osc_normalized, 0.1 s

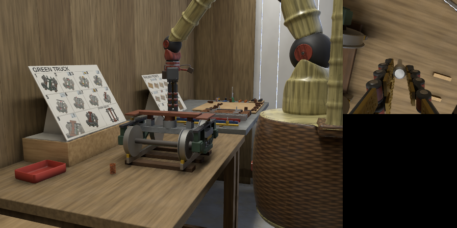R 594 -251 164, 0 -1 -100, 35 -94 1, 19. Base. Camera 62 1103 364, 37 -92 -16, -93 -37 -1

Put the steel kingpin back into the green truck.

[-0.045, 0.135, 0.091, 0.005, -0.001, -0.050, 0.85, 0.000, 0.000, 0.000]
